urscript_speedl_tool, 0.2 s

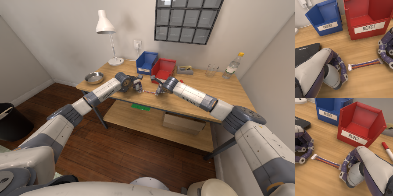R 68 502 541, -37 92 11, 29 0 96, 0, tips 18 41 106, 20 50 107, 7 43 71, -10 40 63, -21 39 57. L -47 510 573, 38 93 -4, -10 0 -99, 0, tips 17 -41 107, 19 -52 108, 6 -43 74, -10 -40 66, -21 -39 60. Head 8 46. Camera 1247, 0 71 70, 100 0 0

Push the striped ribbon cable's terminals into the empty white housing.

speedl(in_tool([-0.036, -0.004, 0.017, -0.05, -0.14, 0.12]), a=5) # right
rq_move(255) # right
set_thumb([0.000, 0.000, 0.000]) # right
set_index([0.000, 0.000, 0.000]) # right
set_middle([0.000, 0.001, -0.006]) # right
set_ring([0.000, 0.000, -0.006]) # right
set_little([0.000, 0.005, -0.003]) # right
speedl(in_tool([0.000, 0.000, 0.000, 0.00, 0.00, 0.00]), a=5) # left
rq_move(255) # left
set_thumb([0.000, 0.000, 0.000]) # left
set_index([0.000, 0.000, 0.000]) # left
set_middle([0.000, 0.000, -0.010]) # left
set_ring([0.000, 0.000, -0.010]) # left
set_little([0.001, 0.000, -0.011]) # left
set_head([0.00, 0.00])
